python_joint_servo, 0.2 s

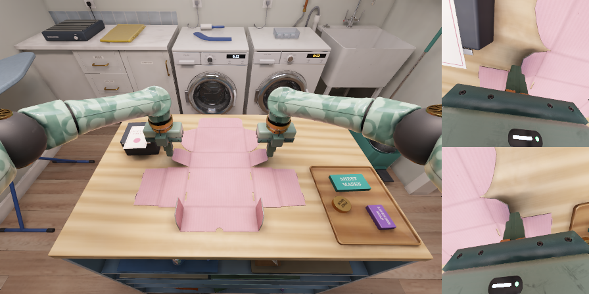R joints 86 22 -102 63 114 -87 68, 571 -171 53, 0 -2 -100, -1 -100 2, 0. L joints 85 23 -99 63 113 -89 68, 573 177 54, 0 1 -100, 0 -100 -1, 0. Torso joints 379. Base. Head 0 47. Camera 131 0 555, 68 0 -73, 0 -100 0
right.servo_j([1.509, 0.383, -1.782, 1.108, 1.990, -1.519, 1.195])
right.gripper.move(0.000)
left.servo_j([1.484, 0.396, -1.730, 1.096, 1.972, -1.549, 1.182])
left.gripper.move(0.000)
torso.move(0.379)
base.move(0.000, 0.000, 0.000)
head.move(-0.001, 0.821)

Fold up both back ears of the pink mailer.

right.servo_j([1.512, 0.419, -1.771, 1.135, 1.993, -1.518, 1.183])
left.servo_j([1.484, 0.430, -1.718, 1.120, 1.976, -1.549, 1.164])
